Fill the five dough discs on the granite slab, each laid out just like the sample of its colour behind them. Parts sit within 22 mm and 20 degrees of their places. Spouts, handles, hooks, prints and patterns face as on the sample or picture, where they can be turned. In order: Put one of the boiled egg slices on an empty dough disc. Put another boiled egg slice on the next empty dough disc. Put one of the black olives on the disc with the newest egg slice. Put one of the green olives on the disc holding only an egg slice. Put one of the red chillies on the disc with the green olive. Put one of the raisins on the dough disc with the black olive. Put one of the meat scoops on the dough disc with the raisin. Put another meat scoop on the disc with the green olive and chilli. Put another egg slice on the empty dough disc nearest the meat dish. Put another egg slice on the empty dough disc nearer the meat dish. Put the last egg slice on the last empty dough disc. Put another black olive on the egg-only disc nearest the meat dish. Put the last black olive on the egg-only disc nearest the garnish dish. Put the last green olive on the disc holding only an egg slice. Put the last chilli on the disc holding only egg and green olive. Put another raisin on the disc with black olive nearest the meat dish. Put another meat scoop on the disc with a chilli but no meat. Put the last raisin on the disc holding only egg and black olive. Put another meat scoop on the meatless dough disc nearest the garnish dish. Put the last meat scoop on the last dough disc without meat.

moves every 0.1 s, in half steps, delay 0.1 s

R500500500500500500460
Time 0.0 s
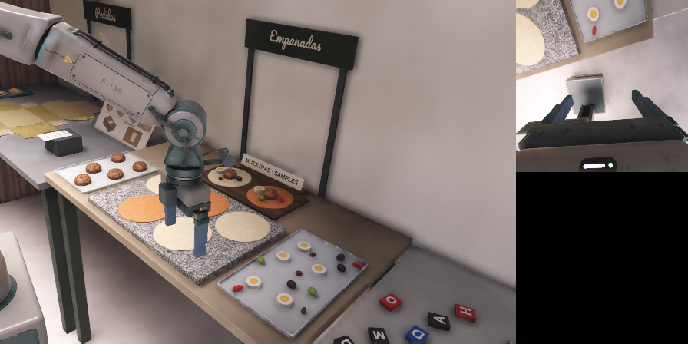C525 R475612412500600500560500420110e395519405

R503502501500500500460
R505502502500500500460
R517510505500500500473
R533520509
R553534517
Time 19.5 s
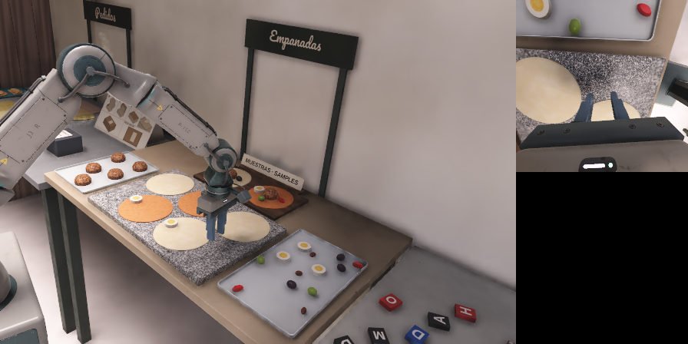C525 R491652472500600500445500416032e424545445

R589500445
R589500445500502500500
R589502445
R589502445
R588500443
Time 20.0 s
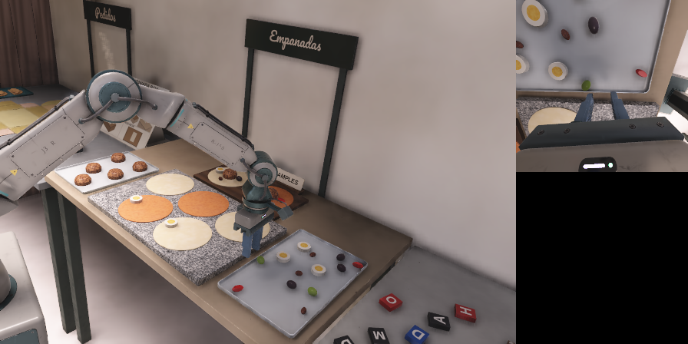C525 R515652457499600500445500417032e439556439

R587502446
R582506450
R566508459
R550506467
R529504481
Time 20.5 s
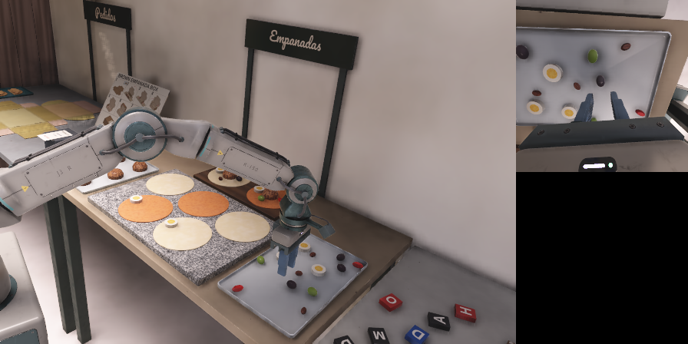C525 R535653445499600500445500417032e452571431

R516502490
hold
hold
hold
R500508500500498500500
R500518500500494500500
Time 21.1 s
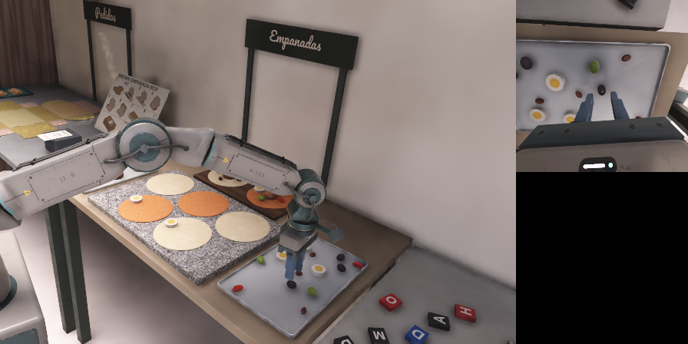C525 R537654444500600500445500417032e453573430

R500528500500492500500
R500532500500492500497
R502532499
R502528499500498500497
R500518500
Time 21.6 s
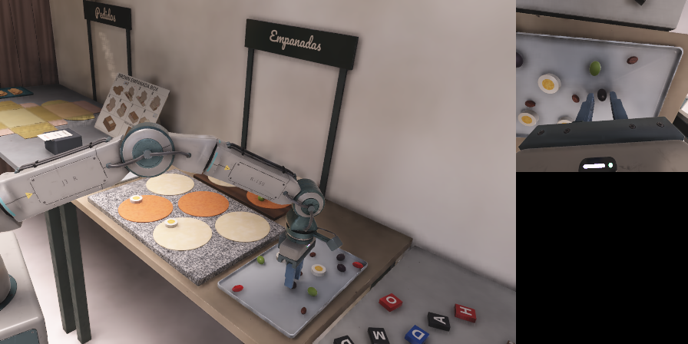C525 R537661444500600500449500414026e455577431

R498508501
R500504500
hold
R500500500
R500500500500500500497
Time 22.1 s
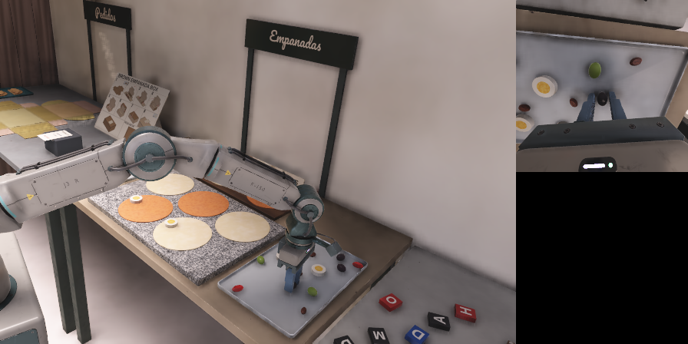C525 R537663444500600500450500414026e455577431

hold
R500500500500500500497
hold
R500498500500500500497
hold
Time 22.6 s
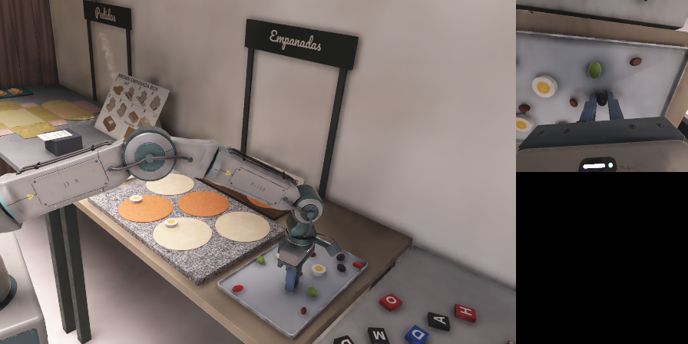C525 R537663444500600500450500414019e455577431

hold
R498494501
R498484501
R500468500
R502458499
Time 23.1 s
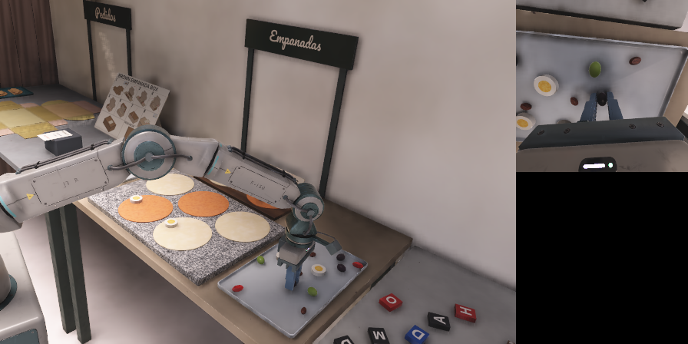C525 R537661444500600500450500414018e454575431

R500460500
R499472498
R500484500
hold
hold
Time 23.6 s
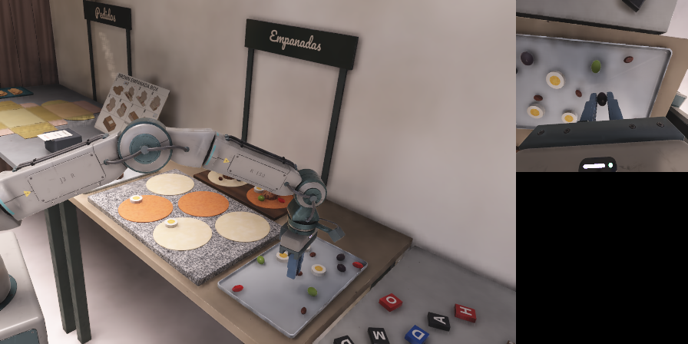C525 R537653444500600500450500414018e453573430

hold
R496496501
R491492505500502500500
R475490513499504498500
R455492522500504500500
R434494536500506500500
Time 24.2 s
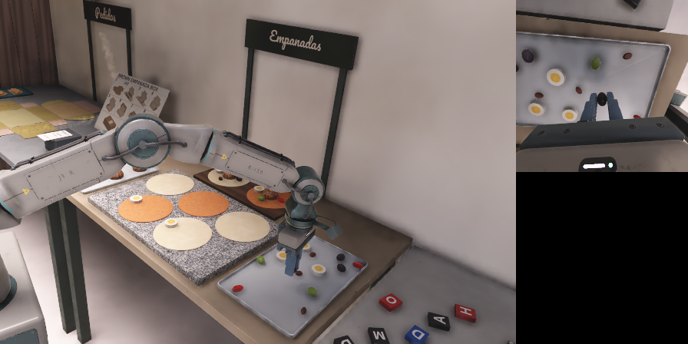C525 R533652446500600500448500415018e449567432

R420498543500508500500
R411498549500508500500
R407498550500508500500
R407498550500508500500
R406498551500506500500
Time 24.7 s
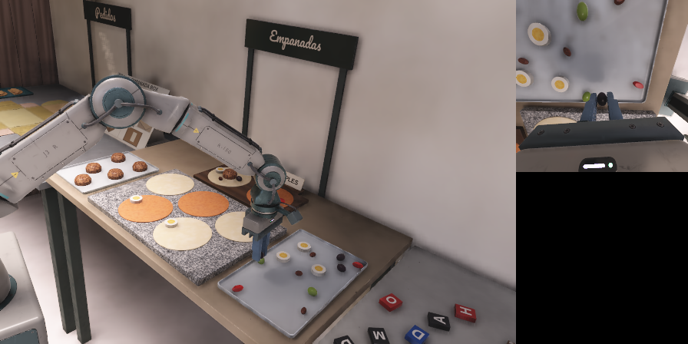C525 R511652458501600500442500418018e434550440

R406498551500506500500
R407500550501508502500
R409500549501508502500
R411500549498508501500
R418508544498506501500
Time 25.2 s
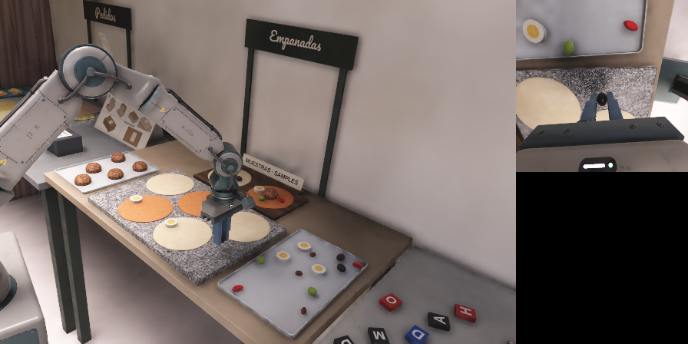C525 R485652471500600500437501423018e418541446

R431516538500506500500
R454524525
R472528516501504502500
R487526507
R497518503
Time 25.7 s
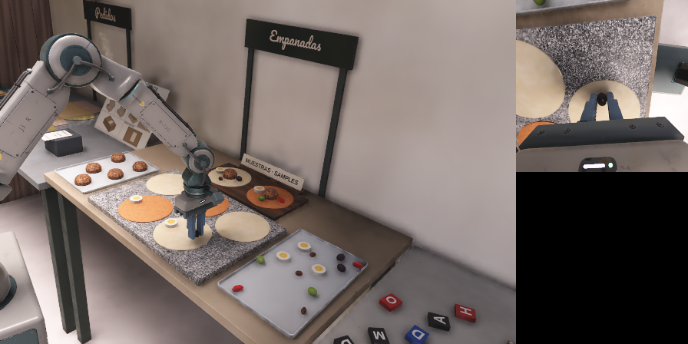C525 R472657479500600500433500426018e414540450

R500508500
R500504500500500500511
hold
hold
hold
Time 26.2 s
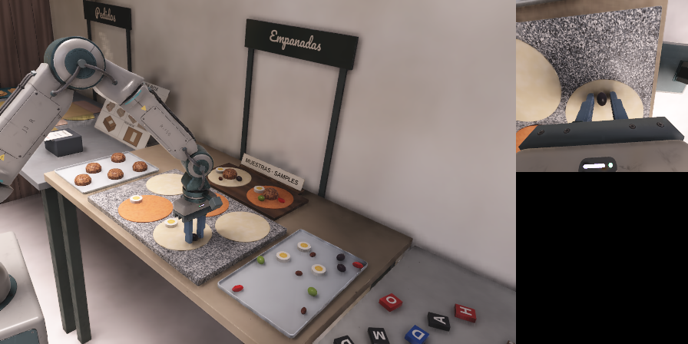C525 R471659479500600500433500426029e414541450

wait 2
R500490500
R502480499
R509470497
R519466493500498500500
R538472488
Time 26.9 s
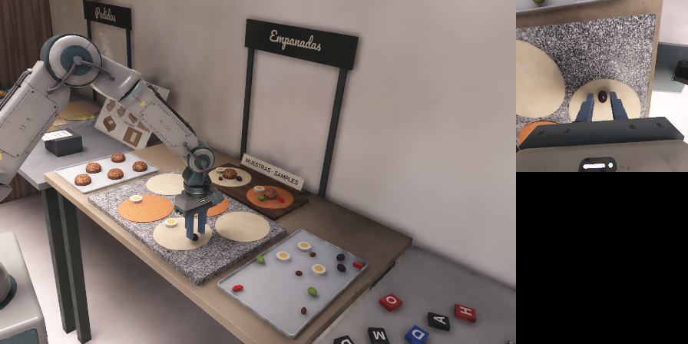C525 R473653478500600500433500425029e413539448

R558484484500496500500
R579494478500496500500
R592498473500496500505
R597502469500496500500
R598504471500496500500
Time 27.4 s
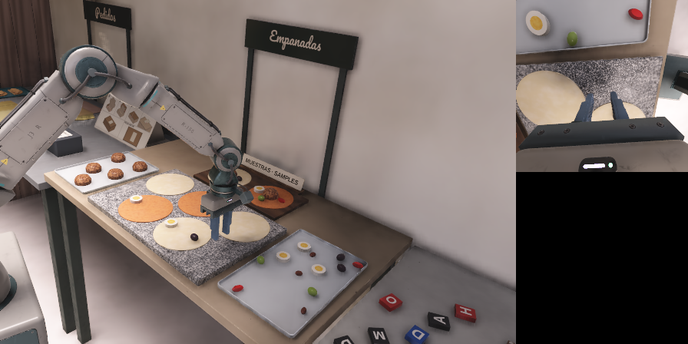C525 R495651472500600500436500423034e425546446

R596506472500496500500
R590510472
R572512476501496497500
R553510483
R533506490
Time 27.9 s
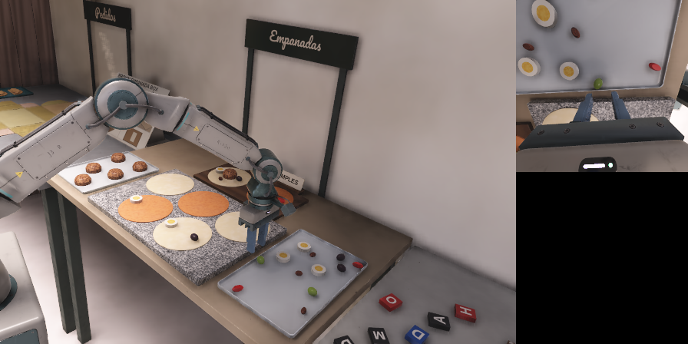C525 R516653466500600500439500421034e439559443

R516504496500498500500
R506502500
hold
hold
hold
R498508501500506500500
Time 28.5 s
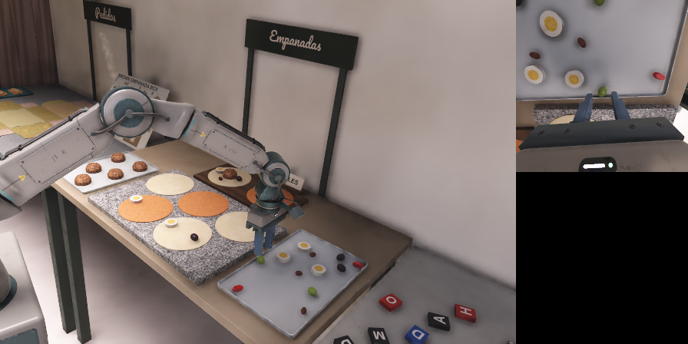C525 R518654465500600500440500420034e441561443

R498518501500512500500
R500528500500512500500
R499532498500512500497
R499530498500508500496
R500526500
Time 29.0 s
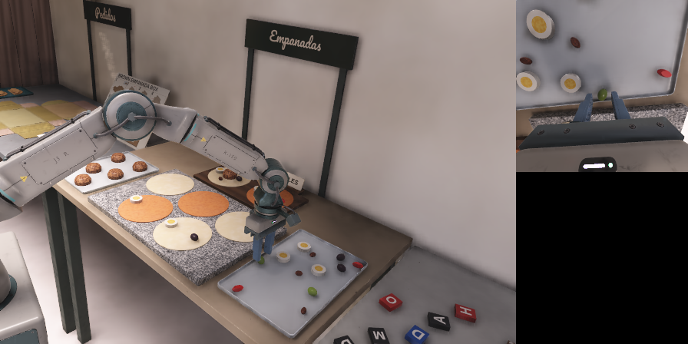C525 R518660465500600500432500427030e442564444

R500518500500500500497
R500510500
hold
R500500500
R500500500500500500497
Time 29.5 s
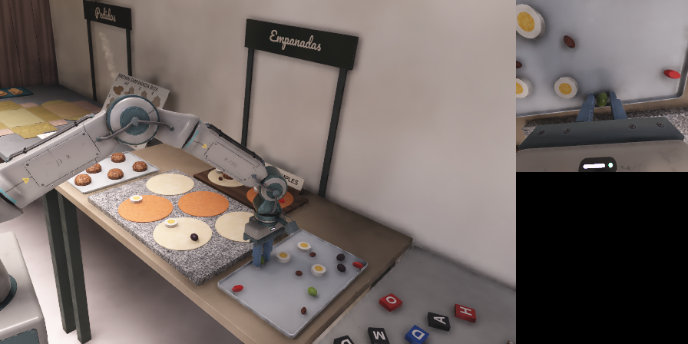C525 R518663466500600500432500427027e443565445

R500500500500500500496
hold
R500500500500500500497
hold
R500500500500500500497
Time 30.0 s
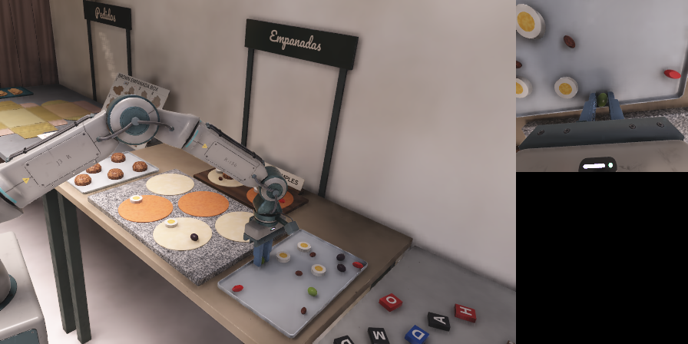C525 R518664466500600500432500427020e443566445

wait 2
R500498500
R500492500
R500482500
R500468500
R500458500
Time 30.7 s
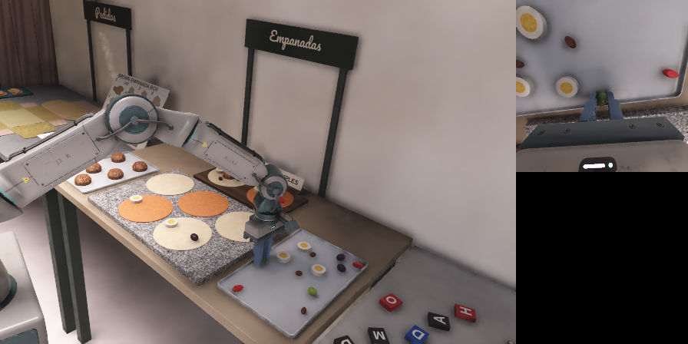C525 R518661466500600500432500427019e442564444

R500462500
R500472500
R500486500
hold
R499500498
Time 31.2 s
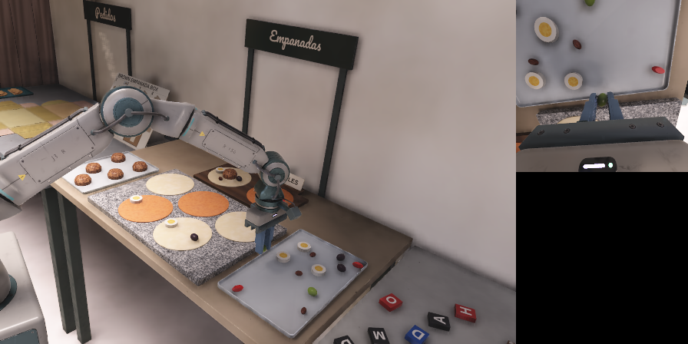C525 R518654466500600500432500427019e441561444

hold
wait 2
R497492503
R487486507500498500500
R469484513500494500500
R449486523500492500500
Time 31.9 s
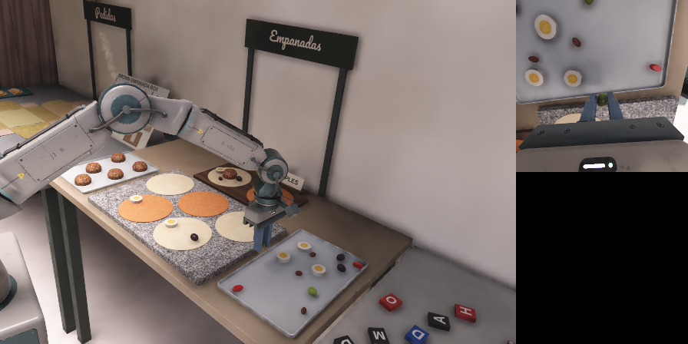C525 R515651467500600500433500425019e438558444

R427492533500492500500
R410496541500490500500
R401498544500490500500
R397498545500490500500
R397498543500490500500
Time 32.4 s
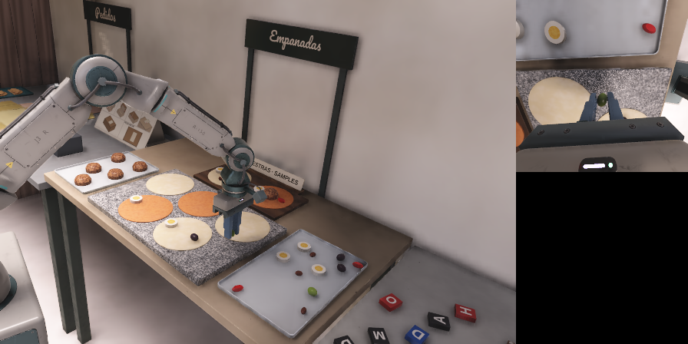C525 R491650477500600500440501420019e423545448

R397500543500490500500
R397500545498490501500
R397498545498490501500
R397498545501490502500
R397500545501490502500
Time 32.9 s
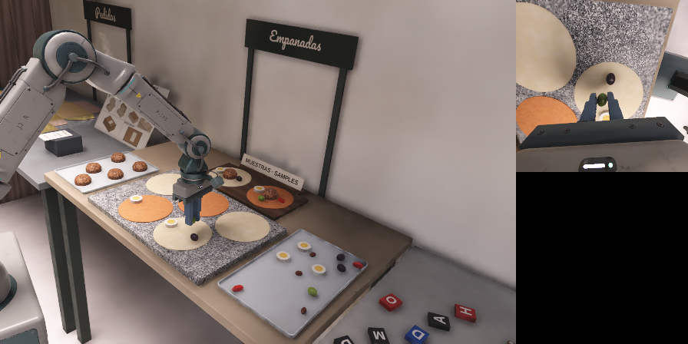C525 R463650489500600500448500415019e407537450

R399500545500490500500
R397500545500490500500
R397500543500490500500
R399500545500488500500
R407508542501488502500
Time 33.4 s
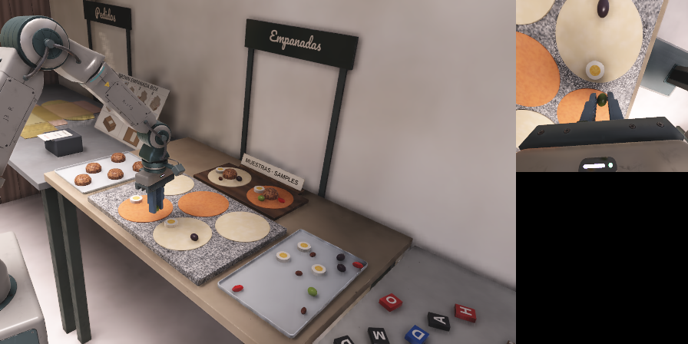C525 R435650501501600500457501410019e393533452

R419520535501490502500
R441530525500494500500
R461534516500496500500
R482528509500496500500
R494520502
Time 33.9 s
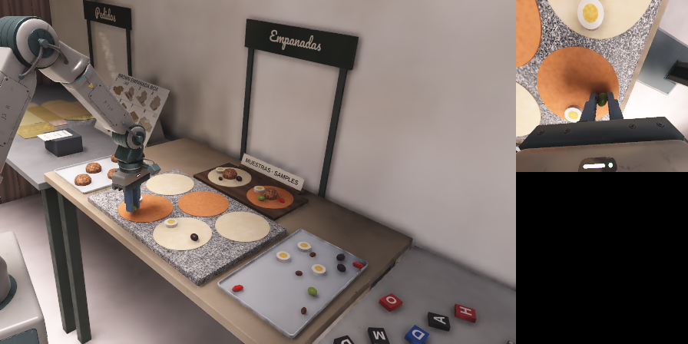C525 R421657508501600500463500407019e388535457

R500512500
R502506499501500502511
hold
hold
hold
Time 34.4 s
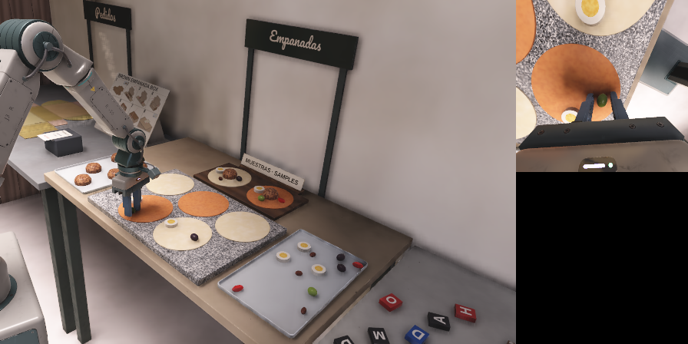C525 R421659508500600500463500407030e389536458

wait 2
R500488500
R502478499
R506468494499498498500
R516466486500494500500
R532472471500488500500
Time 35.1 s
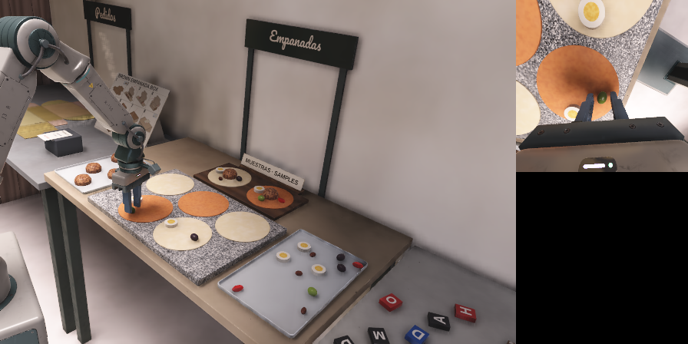C525 R422654507500600500464500407030e389533454

R551484458500484500500
R565494445500482500500
R575500435498480501496
R580500431498480501500
R582498432500480500500
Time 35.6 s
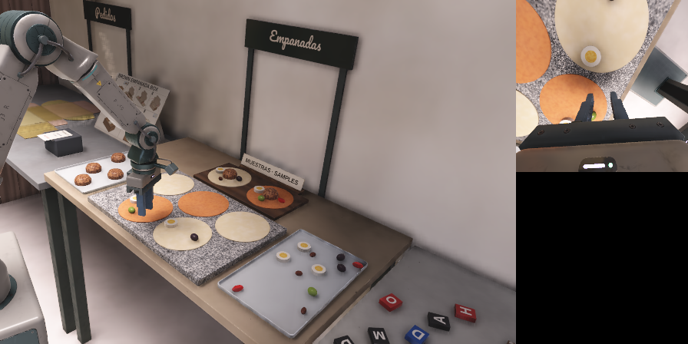C525 R438651493500600500480500402026e397531447

R581500431500480500500
R581500431500480500500
R582500432500480500500
R582500432500480500500
R581500431500480500500
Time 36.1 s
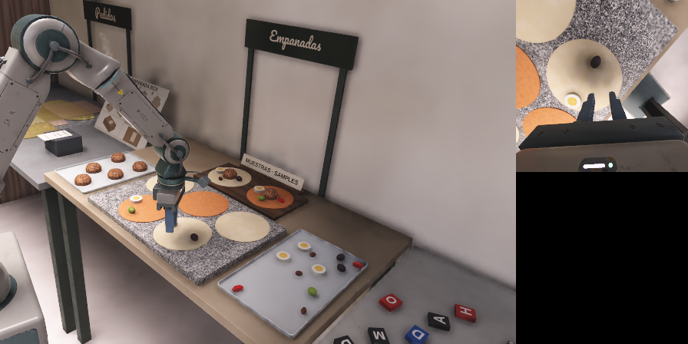C525 R460651475500600500498500400026e410532439

R581500431500480500500
R581500431500482500500
R581500431500482500500
R581500431499480498500
R580502433499480498500
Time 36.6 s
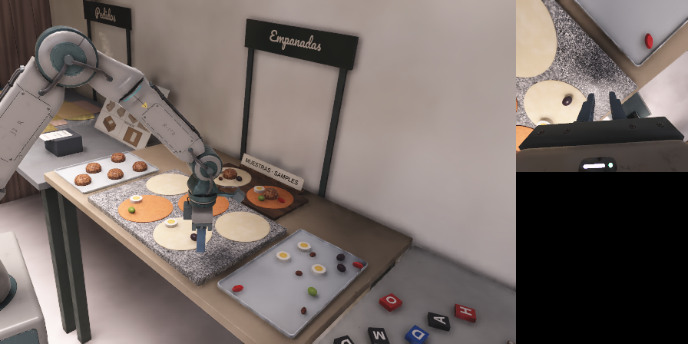C525 R483651456500600500516500401026e422536430

R579506436500480500500
R573510438500480500500
R561512446500482500500
R545510460500486500500
R528508477499490498500
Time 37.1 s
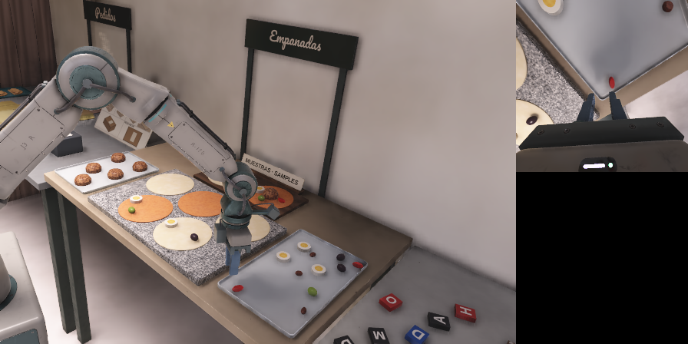C525 R501653440499600500534500406026e434543423

R513504489499494498500
hold
hold
hold
R498508501500500500497
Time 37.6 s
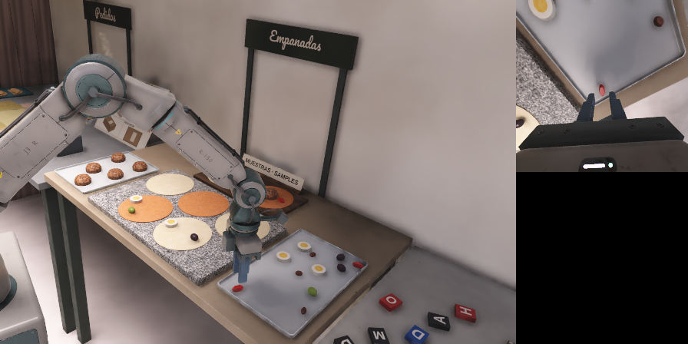C525 R504654438500600500537500407026e435544422

R497518499500500500496
R497528499
R497534497500500500497
R497534499
R500528500
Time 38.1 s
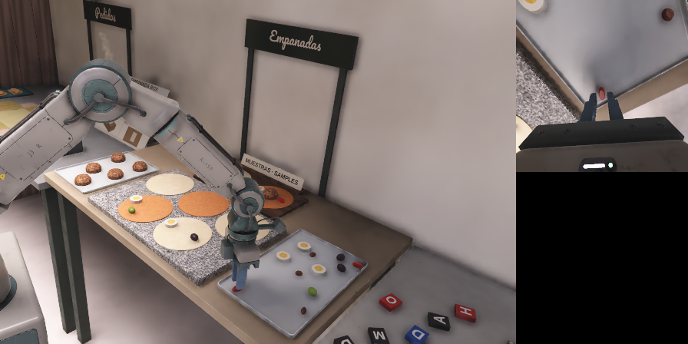C525 R504661437500600500537500407019e438547423

R500518500
R500510500
R500504500
hold
R500500500500500500497
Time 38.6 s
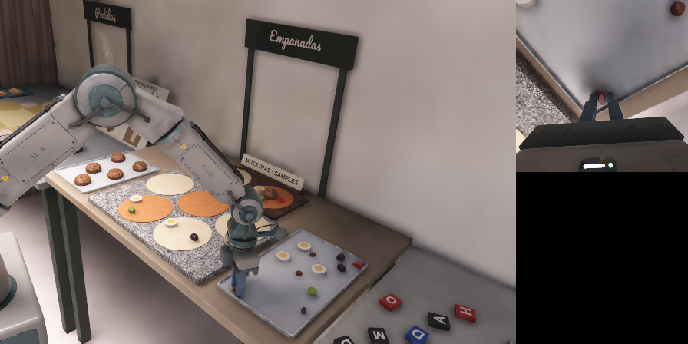C525 R504664437500600500537500407019e439548423

R500500500500500500496
hold
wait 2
R500498500500500500497
hold
R500500500500500500497
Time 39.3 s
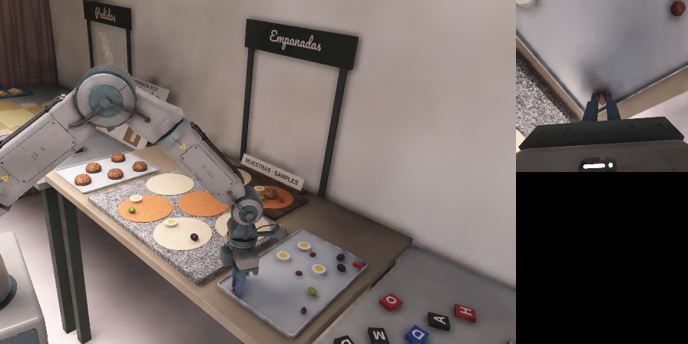C525 R504664437500600500537500407013e439548423

hold
hold
R500498500
R500492500
R500482500
R499468498
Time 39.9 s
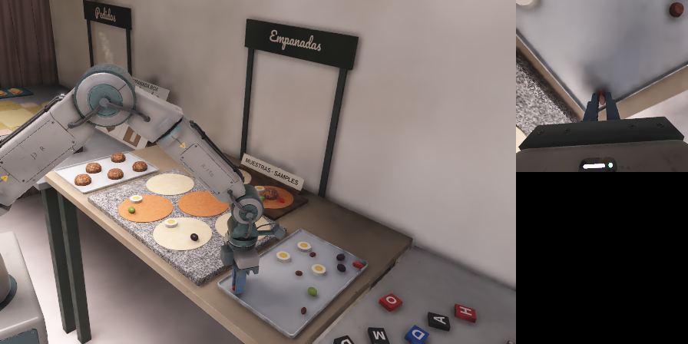C525 R504662437500600500537500407012e438547423

R500460500
R500462500
R500472500
R500484500
R500494500
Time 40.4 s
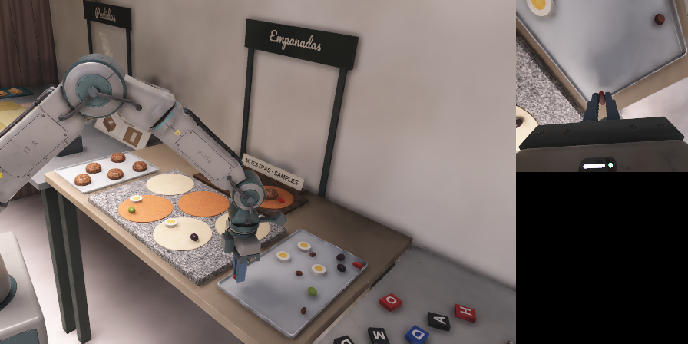C525 R504654437500600500538500407012e435544422

hold
hold
R497494503500502500500
R492488507500506500500
R480484520500514500500
R466486536500522500500
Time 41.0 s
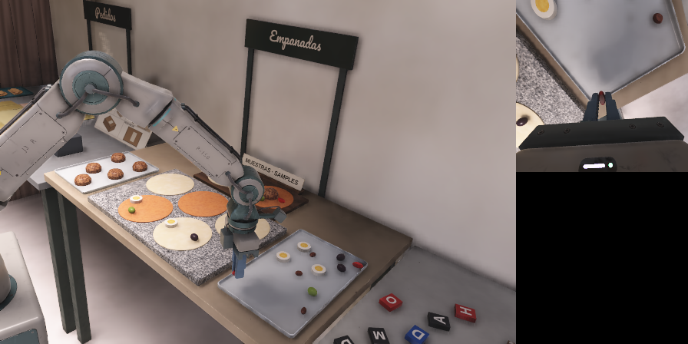C525 R502652439500600500532500405012e433542423

R452490555500528500500
R439498568500530500500
R433500575500530500500
R430500576500532500500
R430498576500532500500
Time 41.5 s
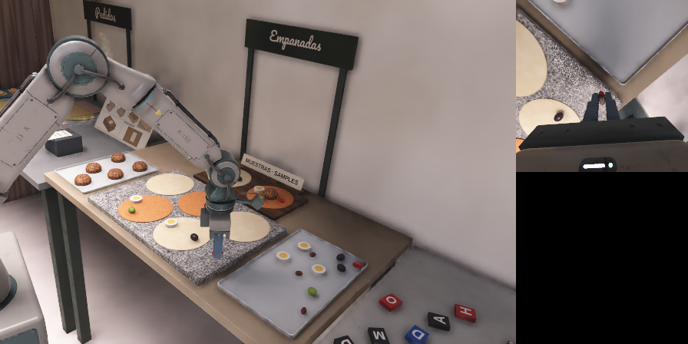C525 R486651457500600500505500400012e422537433

R430500576500532500500
R430500578500532500500
R430500578500532500500
R430500576500530500500
R430500576500530500500
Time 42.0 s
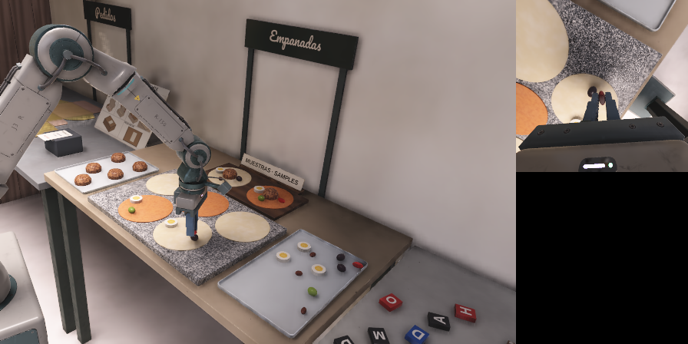C525 R466651478500600500476500403012e410535443

R428498579500532500500
R430498578500532500500
R430500576500532500500
R431502574500532500500
R437512567500532500500
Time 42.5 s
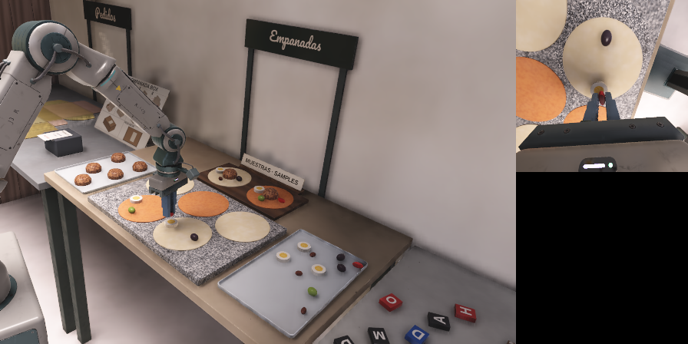C525 R447651499500600500448500415012e398535454

R448524557500528500500e480516535
R465532540502522499500
R479532524502516499500
R490526512
R495518504501502502500
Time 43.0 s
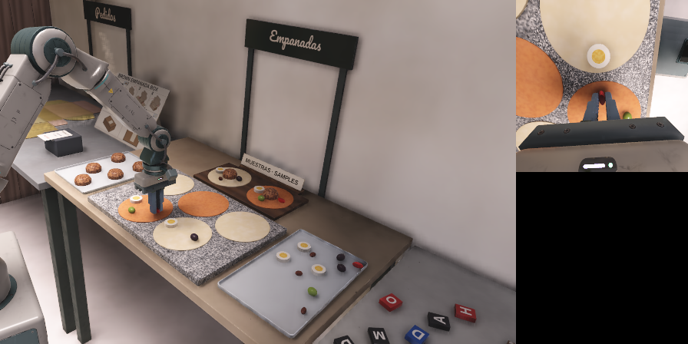C525 R438658509501600500433500425012e395540461

R500510500
R502504499500500500511
hold
hold
hold
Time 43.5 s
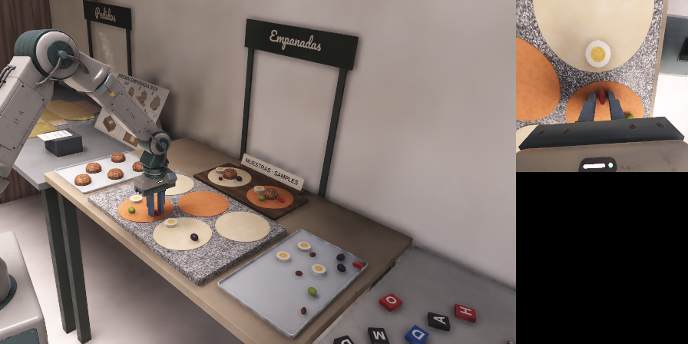C525 R438659509500600500433500426023e396540462

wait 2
R499488498
R503476497
R515466488500498500500
R530462477500496500500
R551472458500494500500
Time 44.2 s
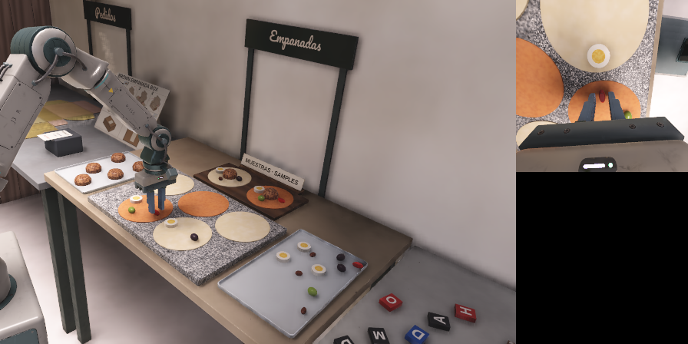C525 R440654507500600500434500425023e396537458

R568486442500492500509
R582496432500492500500
R587500429500492500500
R589500428500492500500
R588500426500492500500
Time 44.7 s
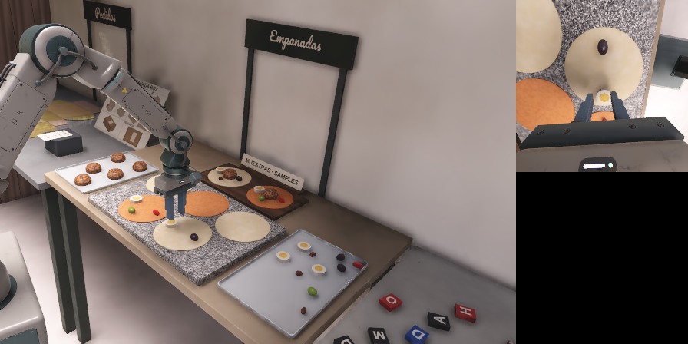C525 R460651490500600500440500420032e407537450

R586500427500492500500
R587500429500492500500
R587500429500492500500
R589500428500492500500
R588500426500492500500
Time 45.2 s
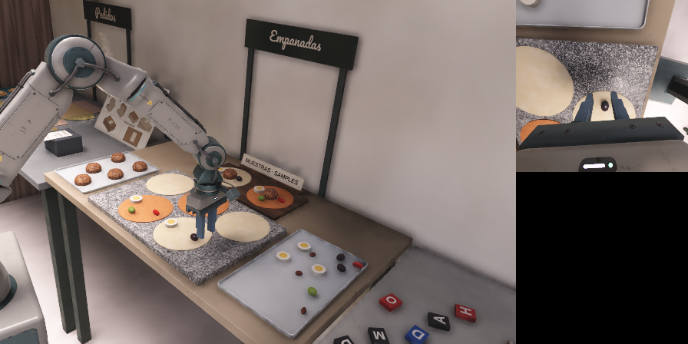C525 R484651471500600500446500416032e421541443

R588502426500492500500
R587500429500492500500
R587500429500490500500
R589500428499490498500
R589502428499492498500
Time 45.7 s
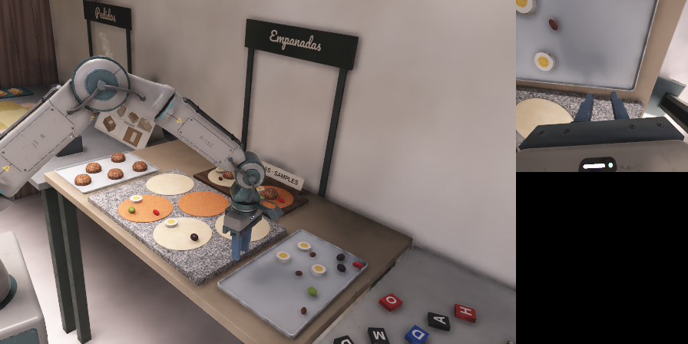C525 R508651451500600500453500412032e436549434

R587502429500492500500
R586502427500492500500
R586504427499492498500
R582508432499492498500
R569512443500492500500
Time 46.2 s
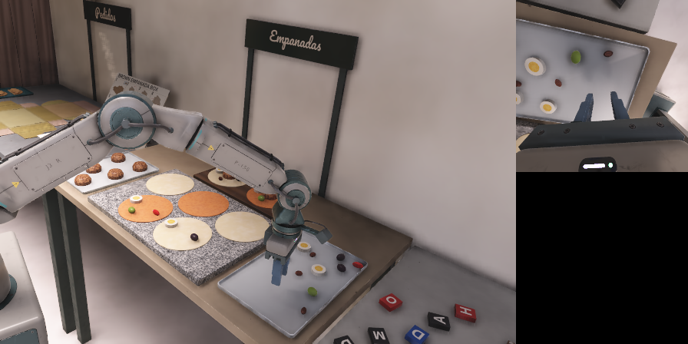C525 R532652432500600500460500408032e452565423

R554512455500494500500
R533508473
R517504488501498497500
hold
hold
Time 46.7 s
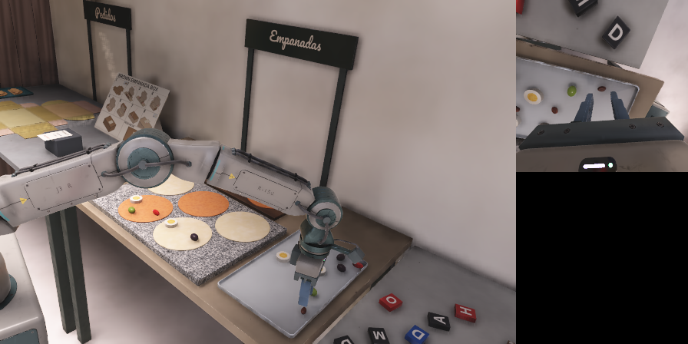C525 R542654423500600500464500407032e457574418

hold
hold
R500508500
R500518500
R499530503
